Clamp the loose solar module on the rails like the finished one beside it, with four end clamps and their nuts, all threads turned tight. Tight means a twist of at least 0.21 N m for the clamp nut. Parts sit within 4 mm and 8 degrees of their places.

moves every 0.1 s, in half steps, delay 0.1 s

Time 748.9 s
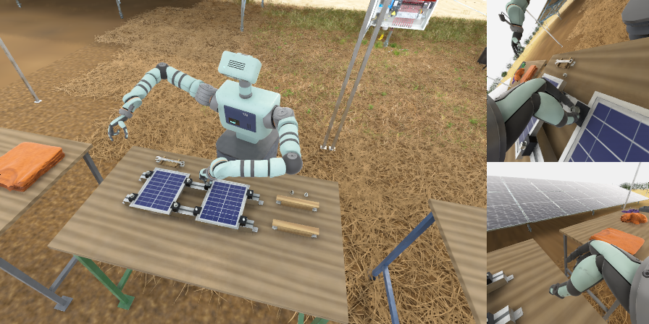C544 R350693488523572434405500468034t513507605i513571605m505536562e388653594 L462722442496600503582505443004t512473605i513450606m506464562e554672428

Lt501493498i501509496m500500499
Lt502487495i503514493m500500497
Lt502485494i503516493
Lt502485495i503516494m500500497
Lm500500497
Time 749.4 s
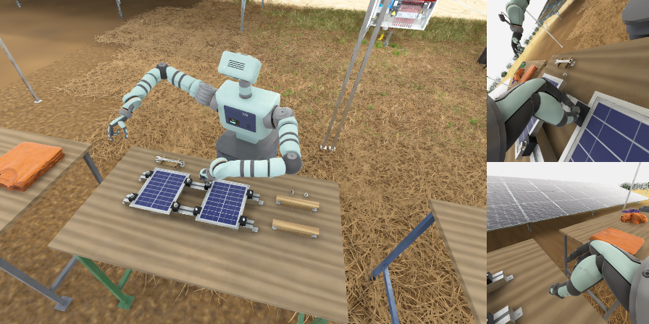C544 R350693488523572434405500468034t513507605i513571605m505536562e388653594 L462722442496600503582505443002t513472604i514452606m506464559e554672428

hold
L504496502500504500500m500500497
L504496502500520500500
L504498502500542500500
L504498502500568500500m500500498
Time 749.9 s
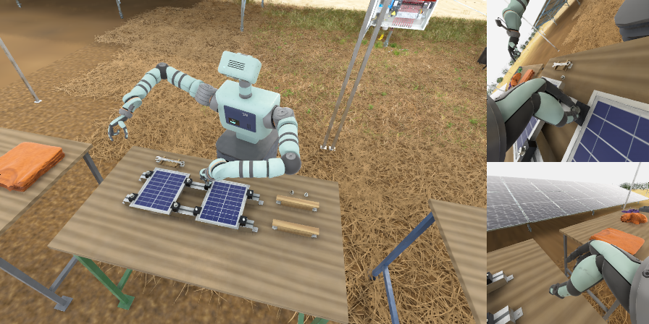C544 R350693488523572434405500468034t513507605i513571605m505536562e388653594 L462722442496600503576505435001t512471604i516452606m506463556e553672428

L502498501500588500500
L501498503499596502500
L503496504499596502500t504487496i500517493m500499499
L504496502500598500500
L504498502498598499500
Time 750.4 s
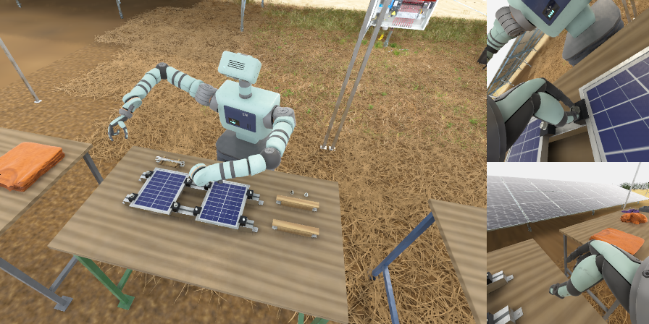C544 R350693488522572434405500468034t513507605i513571605m505536562e388653594 L462722442499600505502505400002t513472604i513452606m506463553e532669432

L502498501497598501500
L504498502499598502500
L504498502499598502500
L504498502497598501500t499486495m500500499
L504498502498598499500
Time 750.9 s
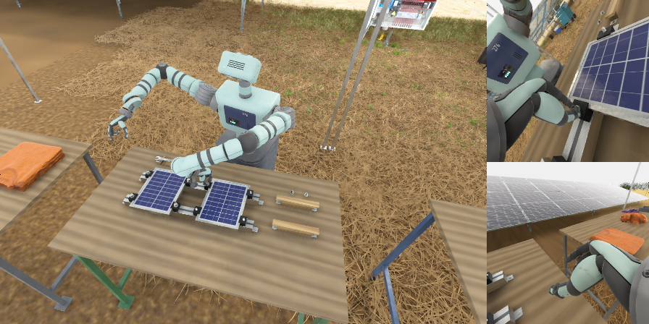C544 R350693488522572434405500468034t513507605i513571605m505536562e388653594 L462722442503600504422505438002t516471604i513451606m506462553e509660445

L504498500498598499500
L504498500500598500500
L504498500500598500500t498487495
L504498500499600502500
L504498500499598502500
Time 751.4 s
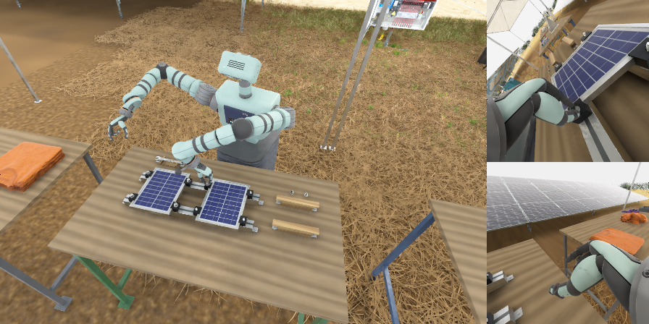C544 R350693488523572434405500468034t513507605i513571605m505536562e388653594 L462722442505600499403505525002t514471604i513451606m506462552e503649453

L504498502500598500500
L502498501500598500500e533468486
L502496501502596501500
L502498501502596501500
L502498501499596502500
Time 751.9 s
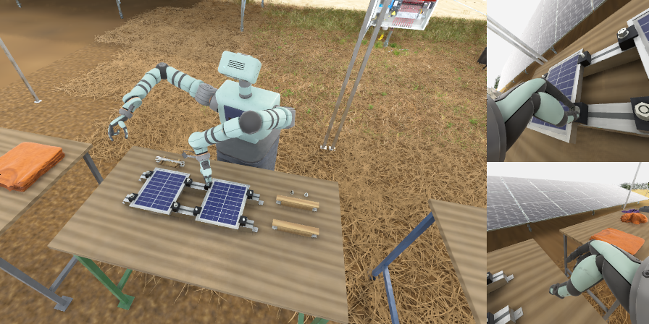C544 R350693488523572434405500468034t513507605i513571605m505536562e388653594 L462722442502600496471505596002t513472604i513452606m506462552e514637449

L504496502499594502500
L503498499500594500500
L503498499502592501500
L504498502502576501500
L504498502500554500500
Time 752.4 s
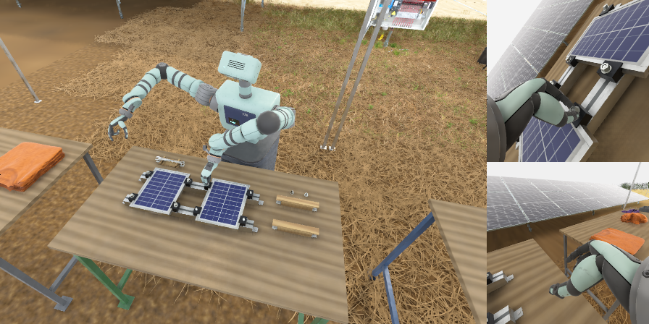C544 R350693488523572434405500468034t513507605i513571605m505536562e388653594 L462722442498600495548505587002t513472604i513452606m506462552e528634443

L502496501500528500500
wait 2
L504498502
Lt500490497i502513495
L504496502t500497499i501504499
Lt500501500i500499500
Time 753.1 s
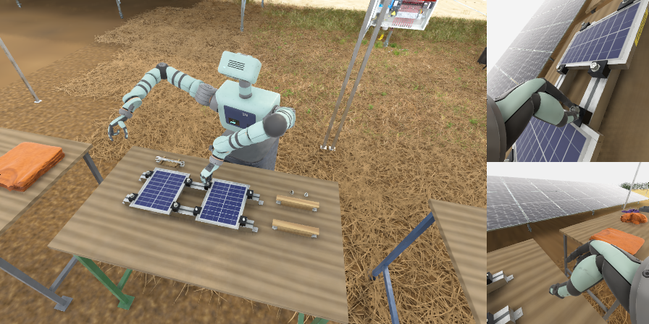C544 R350693488523572434405500468034t513507605i513571605m505536562e388653594 L462722442497600496564505577003t513472604i513451606m506462552e534634440

Lt500501500i500499500
Lt500502500i500499500
Lt500503500i500499500
Lt500506500i499494499m500500502
Li499492498
Lt500502500i500495499m500500504
Lm500502505
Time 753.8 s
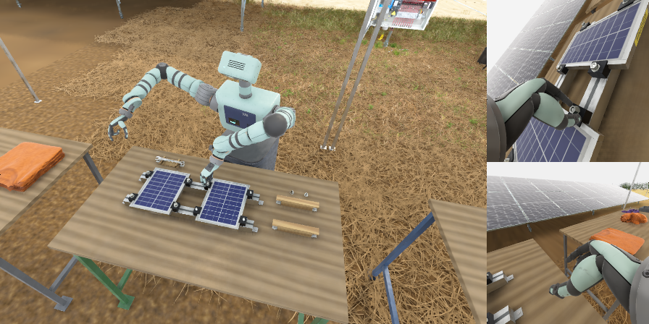C544 R350693488523572434405500468034t513507605i513571605m505536562e388653594 L462722442497600496563505577013t513478604i512443605m506463554e534634440

L502496501500498500500m500501507
L502496501500486500500i500501500
L502494501500468500500m500500502
L504496502500438500500m500500502
L502496501500412500500
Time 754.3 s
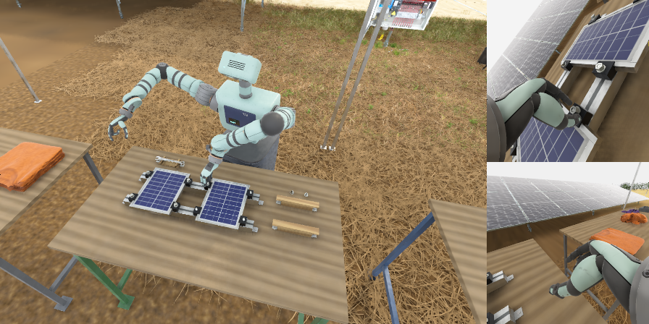C544 R350693488522572434405500468034t513507605i513571605m505536562e388653594 L462721442498600496548505587012t513478604i513443605m506464561e531633441

L501496503500400500500
L503498504500398500500
L504498502498396499500
L504498502498396499500e444536524
L504498502500398500500
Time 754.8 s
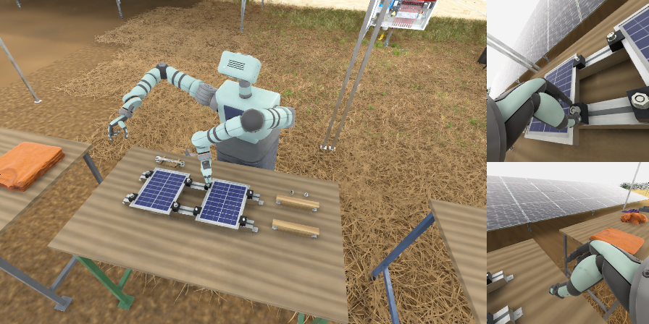C544 R350693488523572434405500468034t513507605i513571605m505536562e388653594 L462721442502600496457505590012t513478604i513443605m506464562e513637450

L502498501500398500500
L502498501500398500500
L502496501500400500500
L502496501500400500500
L504498502500398500500
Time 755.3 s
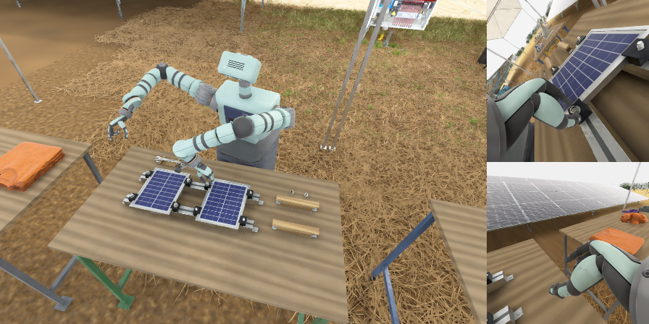C544 R350693488522572434405500468034t513507605i513571605m505536562e388653594 L462721442505600500400505505012t513478604i513443605m506464562e503650453

L504498500500398500500
L503498499500400500500
L504498500500400500500
L505498498500400500500e558546448
L505498498500398500500
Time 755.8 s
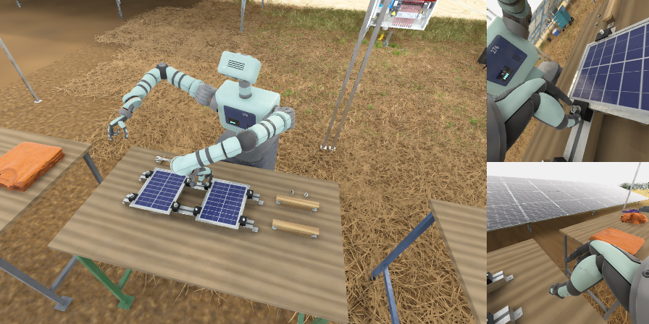C544 R350693488523572434405500468034t513507605i513571605m505536562e388653594 L462721442503600504439505421012t513478604i513443605m506464562e511661443

L504498500500398500500
L504498502499398502500
L504496502499402502500
L504496502501422503500
L504496502501448503500
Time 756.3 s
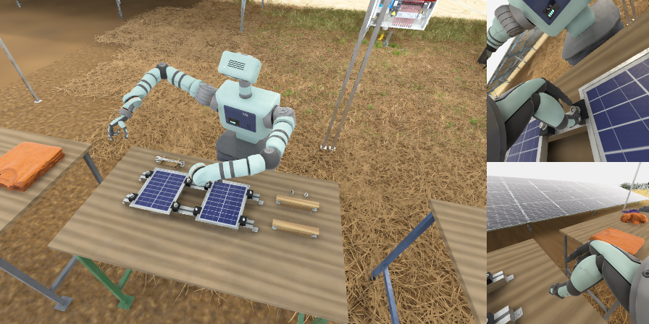C544 R350693488523572434405500468034t513507605i513571605m505536562e388653594 L462721442500600504519504402012t513478604i513443605m506464562e532670432

L501496503501476503500
hold
hold
L504498500500500500500
hold
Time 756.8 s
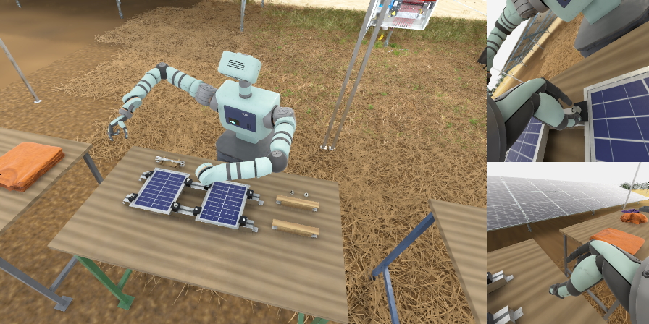C544 R350693488523572434405500468034t513507605i513571605m505536562e388653594 L462721442498600505535505406012t513478604i513443605m506464562e539672430

L504496502
L502496501499498502500t500498500i500502500
L502498501500494500500t500496500i500504500
L504500502500490500500
L504500502t500496500i500504500
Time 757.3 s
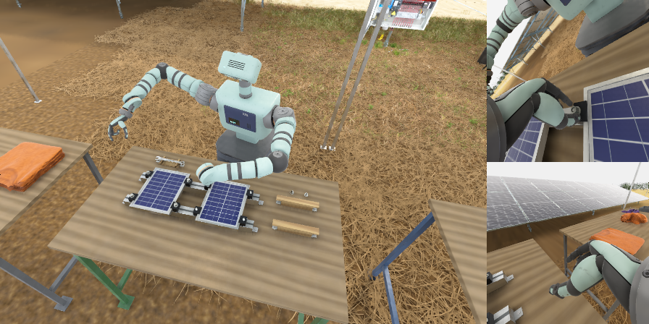C544 R350693488523572434405500468034t513507605i513571605m505536562e388653594 L462721442498600505538505408008t513476604i513445605m506464562e540672430

Lt500497500i500504500
L504498502t499497500i500504500
Lt500501500i501504500
Li501505500
Lt501495499i501504499
Lt501489497i501509496m500500498
Lt501484495i502513494m500500497
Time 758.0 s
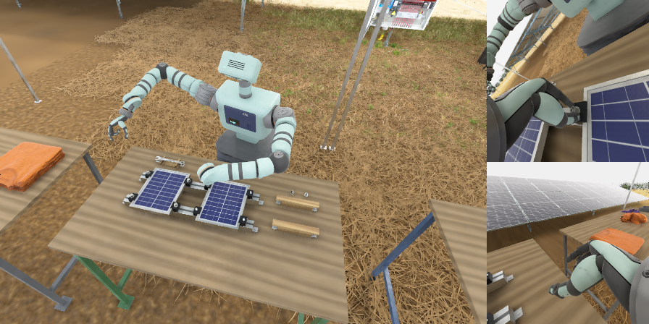C544 R350693488523572434405500468034t513507605i513571605m505536562e388653594 L462722442498600505539505408003t513473604i514451606m506464562e541673429

Lt501486495
Li502513495m500500497
L504496502500502500500t501486496m500500497
L504496502500518500500
L504498502500540500500m500500497
L502498501500566500500
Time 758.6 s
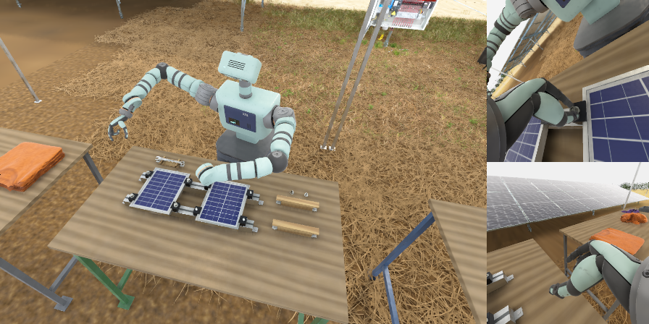C544 R350693488522572434405500468034t513507605i513571605m505536562e388653594 L462722442498600505530505405001t512471604i513451605m506464557e539672430

L501498503500584500500
L503498504499590502500t502487495m500500498
L503498504497592501500
L503498504497594501500
L504496502498594499500m500499499
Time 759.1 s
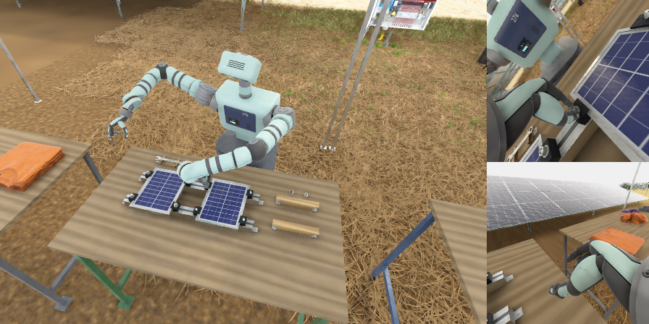C544 R350693488523572434405500468034t513507605i513571605m505536562e388653594 L462722442502600505445505417002t514472604i513451605m506464554e514663441

L504498502498594499500
L505498503498594499500
L505498503499596502500
L506498501499594502500
L506498501498594499500
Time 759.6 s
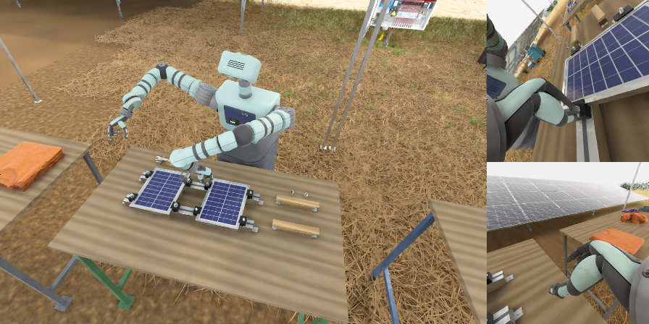C544 R350693488523572434405500468034t513507605i513571605m505536562e388653594 L462722442504600501401504490002t514472604i513451605m506463553e504653451

L504498502498594499500
L504498500499594502500
L504498500499594502500t499487496m500499499
L504498500500592500500
L504496500500592500500
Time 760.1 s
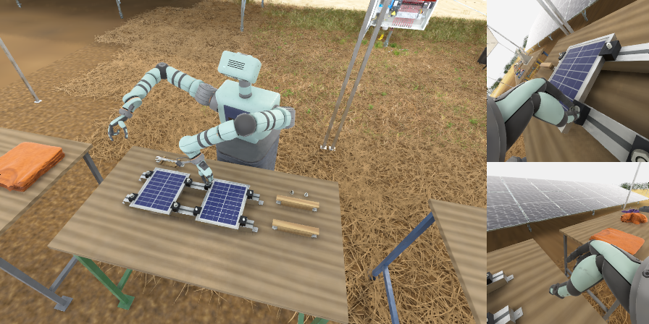C544 R350693488523572434405500468034t513507605i513571605m505536562e388653594 L462722442503600497430505571003t514472604i513451605m506462553e508641452

L503498499500592500500e541474479
L503498499500592500500
L504498500499592502500
L504498500499590502500
L503498499502590501500
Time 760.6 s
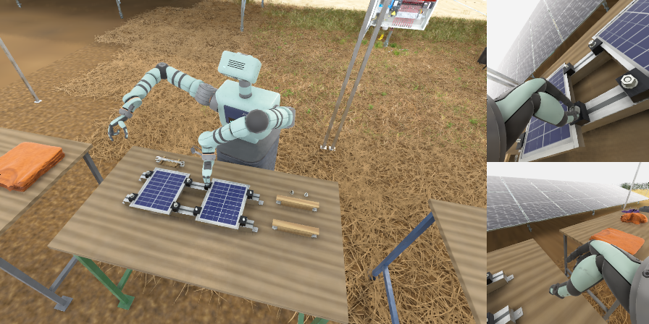C544 R350693488523572434405500468034t513507605i513571605m505536562e388653594 L462722442500600495502505600003t513472604i513451605m506462553e518635448

L503498499502592501500
L503498499500592500500
L503498499500588500500
L503498499502572501500
L503498499501552503500
